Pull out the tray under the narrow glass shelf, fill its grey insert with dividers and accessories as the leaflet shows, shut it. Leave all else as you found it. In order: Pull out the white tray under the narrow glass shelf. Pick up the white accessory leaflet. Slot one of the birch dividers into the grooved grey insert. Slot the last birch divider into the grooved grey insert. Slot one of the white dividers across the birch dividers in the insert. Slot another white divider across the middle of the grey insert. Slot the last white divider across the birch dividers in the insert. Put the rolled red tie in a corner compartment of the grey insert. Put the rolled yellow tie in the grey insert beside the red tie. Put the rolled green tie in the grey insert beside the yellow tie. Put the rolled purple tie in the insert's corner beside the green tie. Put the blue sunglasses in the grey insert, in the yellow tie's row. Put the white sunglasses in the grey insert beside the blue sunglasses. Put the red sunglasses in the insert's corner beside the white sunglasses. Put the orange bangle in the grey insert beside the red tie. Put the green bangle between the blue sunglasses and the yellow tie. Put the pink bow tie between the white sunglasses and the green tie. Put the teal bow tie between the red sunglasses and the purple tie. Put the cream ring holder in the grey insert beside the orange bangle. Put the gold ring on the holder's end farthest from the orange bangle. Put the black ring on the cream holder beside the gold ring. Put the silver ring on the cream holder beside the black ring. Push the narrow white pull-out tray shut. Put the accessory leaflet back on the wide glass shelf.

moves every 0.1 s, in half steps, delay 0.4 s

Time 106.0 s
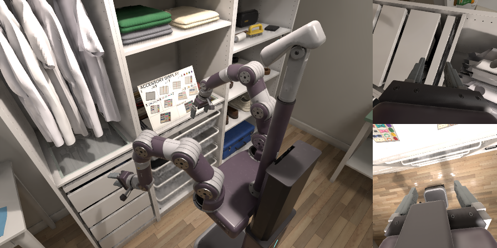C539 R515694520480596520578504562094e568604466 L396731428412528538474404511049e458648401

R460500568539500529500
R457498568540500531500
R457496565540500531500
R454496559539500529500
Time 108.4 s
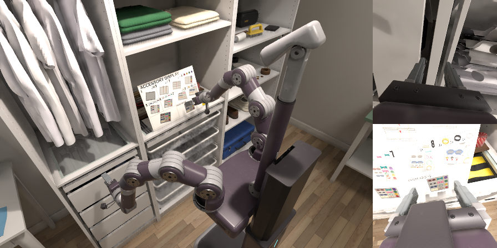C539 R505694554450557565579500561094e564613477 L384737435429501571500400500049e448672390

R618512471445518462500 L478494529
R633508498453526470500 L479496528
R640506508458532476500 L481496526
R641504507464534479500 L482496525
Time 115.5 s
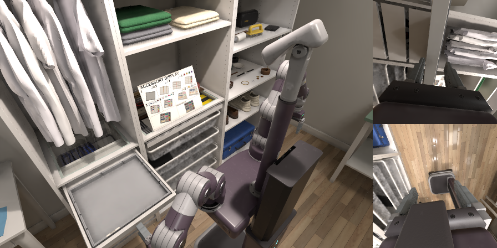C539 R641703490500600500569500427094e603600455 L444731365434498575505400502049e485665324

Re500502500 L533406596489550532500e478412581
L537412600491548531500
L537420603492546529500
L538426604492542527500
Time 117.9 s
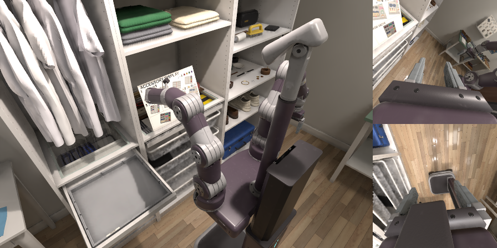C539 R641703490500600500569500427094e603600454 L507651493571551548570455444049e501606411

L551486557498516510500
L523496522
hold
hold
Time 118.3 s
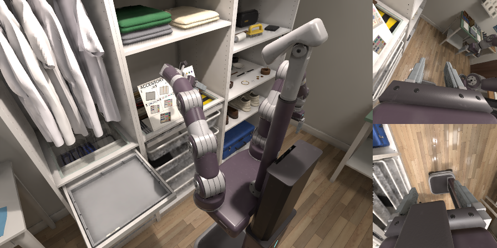C539 R641703490500600500569500427094e603600454 L521646511571562532564460434049e502614428

hold
hold
hold
L499498496
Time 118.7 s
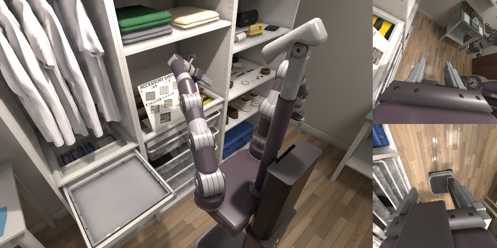C539 R641703491500600500569500427094e603600454 L528645519570566526561462430049e503624439

hold
hold
R500498497
hold
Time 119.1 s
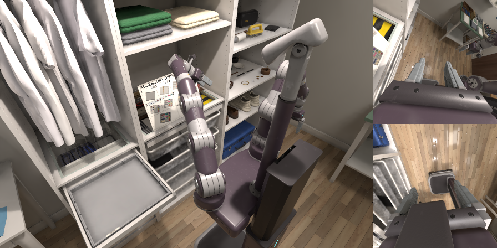C539 R641703491500600500569500427094e603600454 L528645519571566526561462430049e503623439

L487498493
L451498480
L417500468
L405500463
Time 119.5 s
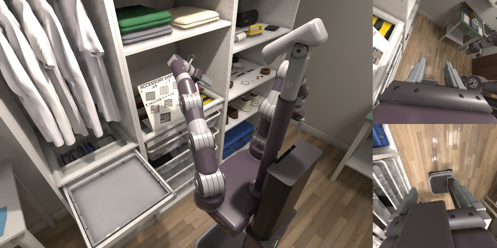C539 R641703490500600500569500427094e603600454 L527645518571566526561462430049e503623439

L408500463
L409500465
L425500469
L458502482
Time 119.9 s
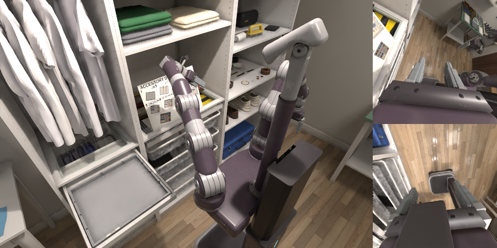C539 R641703490500600500569500427094e603600454 L516645514571565527561463430049e498623437

L489500491
hold
hold
hold
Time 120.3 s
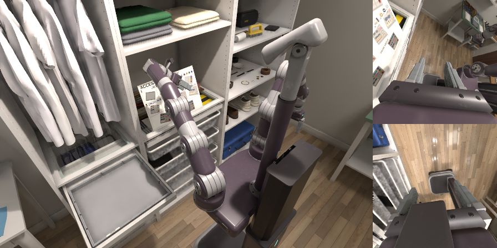C539 R641703490500600500569500427094e603600455 L498645509571565527561463430049e489626435

hold
L497496494
hold
hold
hold
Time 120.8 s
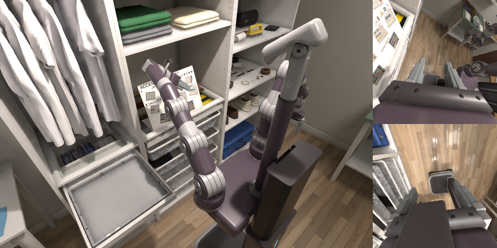C539 R641703490500600500569500427094e603600455 L498645508571565527561463430049e488626435

B502500500
B509499500
B520497499
B532496499
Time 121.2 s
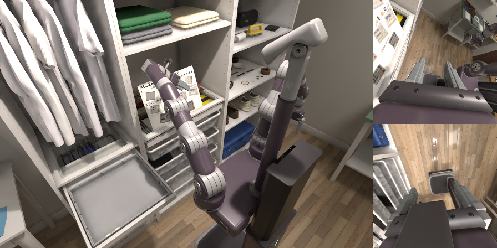C539 R641703490500600500569500427094e603600455 L498645508571565527561463430049e488626435

B542494498
B551493498
B558492498
B562492498
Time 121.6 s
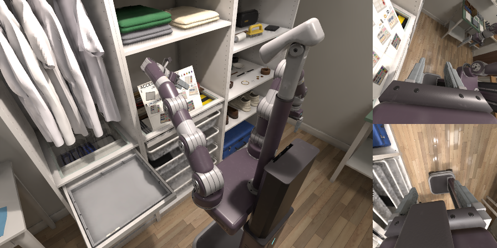C539 R638703494500600500569500427094e601600458 L496644512571565527561463430049e486626439

B563492497
B563492497
B560492498
B555492498
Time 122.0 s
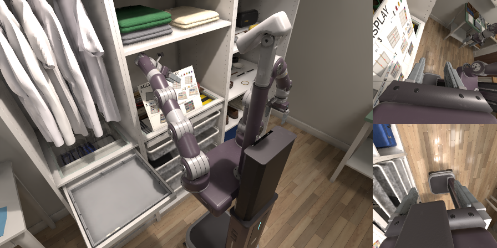C539 R626703514500600500568500427094e589600476 L483645532571565526560463430049e474626457

B548493498
B538495499
B527497499
B515498499
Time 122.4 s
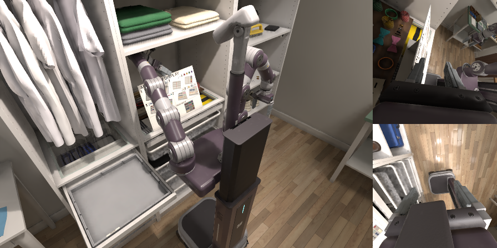C539 R610703538500600500568499426094e572600503 L467645558571565525560462429049e457626485

hold
hold
hold
hold
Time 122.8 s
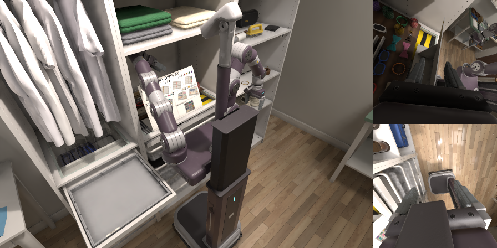C539 R604703548500600500567499426094e566600512 L461645569571565525559462429049e451625494

hold
hold
hold
hold
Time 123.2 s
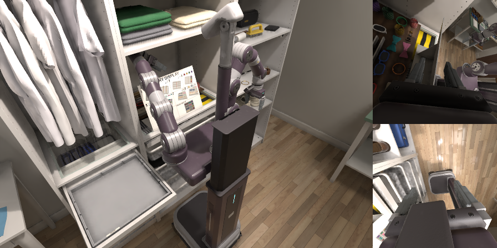C539 R604703548500600500567500426094e565600513 L462645568571565525560463429049e450626496

hold
hold
hold
hold
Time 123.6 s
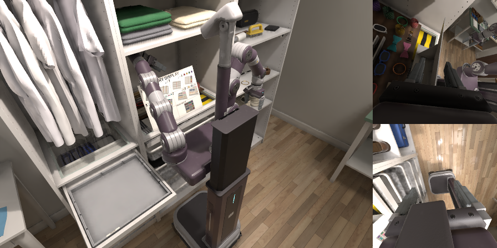C539 R604703548500600500567500426094e565600513 L461645569571565525560463429049e450626496

hold
hold
hold
L510508485500504500500
L519518473500506500500
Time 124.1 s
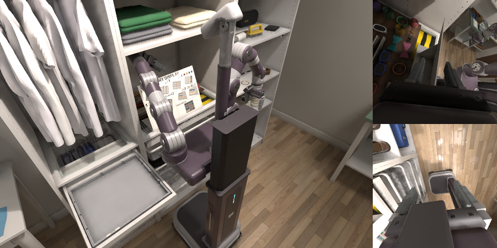C539 R604703548500600500567500426094e565600513 L461645569571565525560463429049e450626496

L519522473
L513524479
L507526485499502501500
L504528487
L506528489
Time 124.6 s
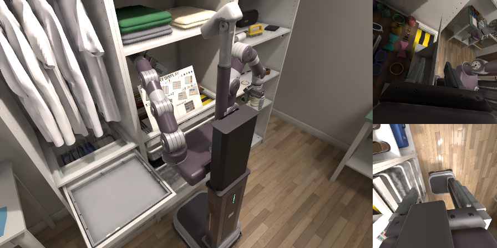C539 R604703548500600500567500426094e565600513 L464648566572565524558462427049e452622493

L506524489
L503514492
hold
hold
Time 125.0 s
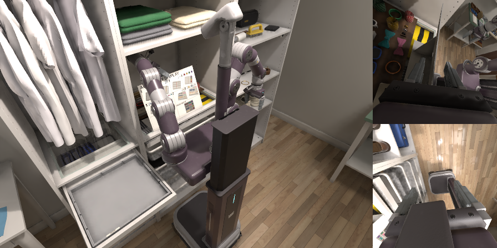C539 R604703548500600500567500426094e565600513 L466654563572565523557462427049e454619489

L500500497500500500460
L500498497500500500460
L500498497500500500472
hold
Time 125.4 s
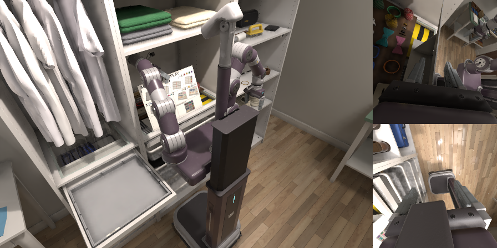C539 R604703548500600500567500426094e565600513 L467656562572565523557462427049e455618488

hold
hold
L506492486
L513486476
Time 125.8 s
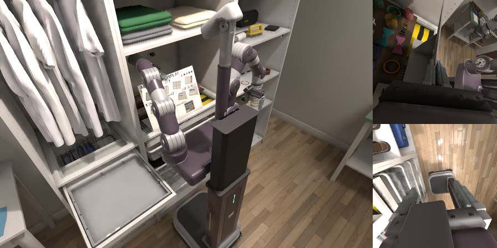C539 R604703548500600500567500426094e565600513 L467657562572566523557462427007e455618488

L517478472
L516472473
L514470478
L512470480
L507478487
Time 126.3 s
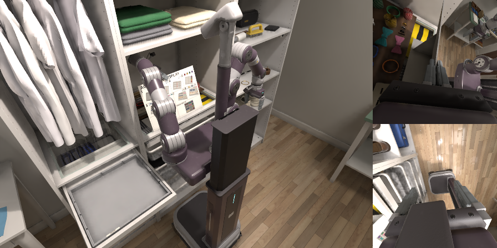C539 R604703548500600500567500426094e565600513 L468655560572566523558463427007e458614485

hold
L497496497501500499500
L497498497
hold
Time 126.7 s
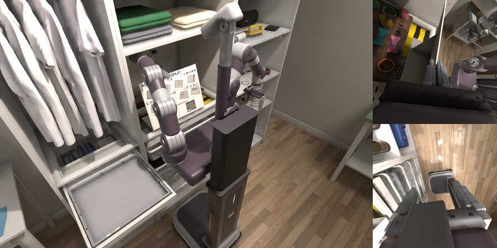C539 R604703548500600500567500426094e565600513 L471650556572566523558462427007e460611481

hold
B497500500
B488500500
B475500500
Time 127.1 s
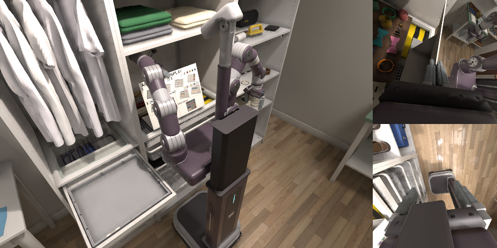C539 R604703548500600500567500426094e565600513 L471650556572565523557463427007e460611481

B463500500
B452500501
B444500501
B439500501
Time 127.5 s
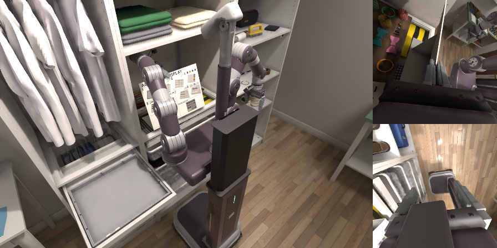C539 R605703548501600499567499426094e567600512 L472650555572565523557462427007e461611479

B437500500
B438500500
B441500501
B447500501
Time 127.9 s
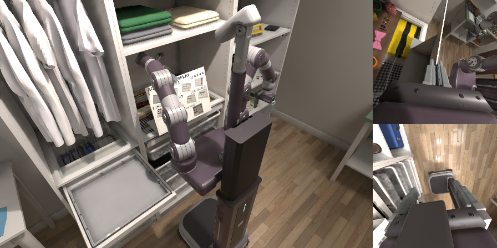C539 R618703532500600500567500426094e579600497 L485649539572566523558463427007e474611464

B456500500
B468500500
B481500500
hold
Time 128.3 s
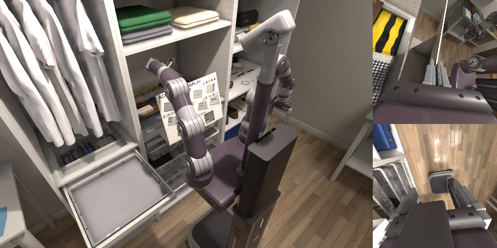C539 R637703509500600500568500426094e600600472 L504649516572566524558463427007e494611440

hold
hold
hold
hold
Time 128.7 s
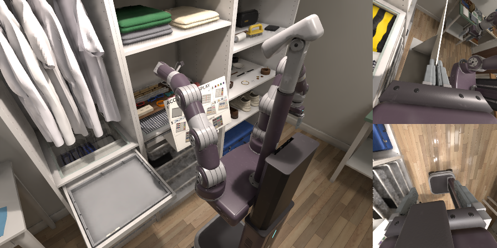C539 R645703500500600500568500426094e605600465 L512649506572566524558463427007e500611433

hold
hold
hold
hold
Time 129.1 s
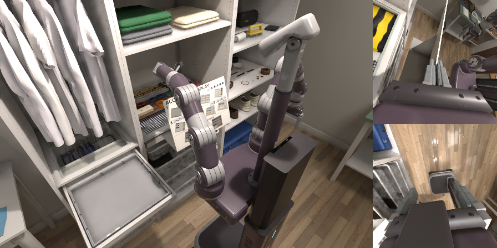C539 R644703501500600500568499426094e606600465 L511650508572565523558462427007e500611433

hold
L478496471500490500500
L454496447500482497500
L439494423497476497500
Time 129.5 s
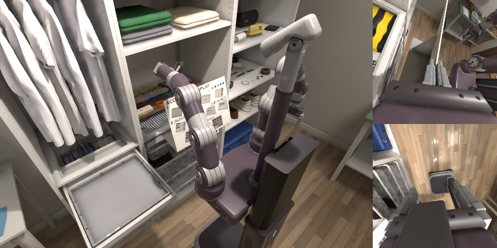C539 R644703501500600500568500426094e606600465 L511650507572566523558463427007e500611433

L429494410496472499500
L426494401497472500500
L429494399497472500500
L432492396496472499500
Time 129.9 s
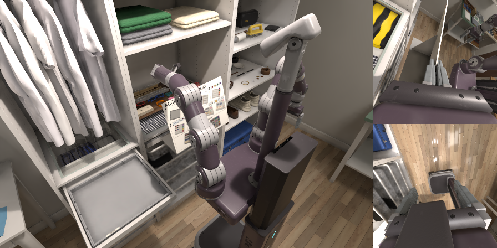C539 R644703501500600500568500426094e606600465 L507649503571564529563463432007e500608427

L435492393496474499500
L436492392496476499500
L438492390497476497500
L441492390499476499500
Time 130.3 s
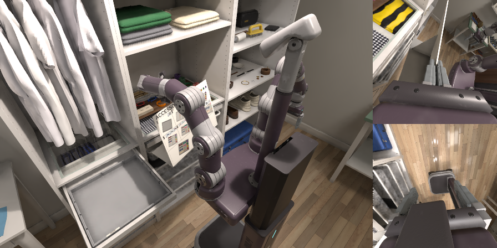C539 R644703501500600500568500426094e606600465 L490648481562564545577461449007e503601407

L444492390497478500500
L450492400496480499500
L457492413497482497500
L463494422497484497500
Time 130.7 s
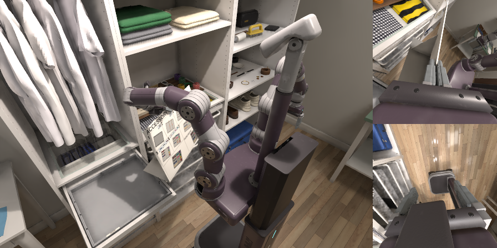C539 R644703500500600500568500426094e606600465 L478647461555563555584459463007e506600400

L468494430499488499500
L481496457499494499500
L493498484
hold
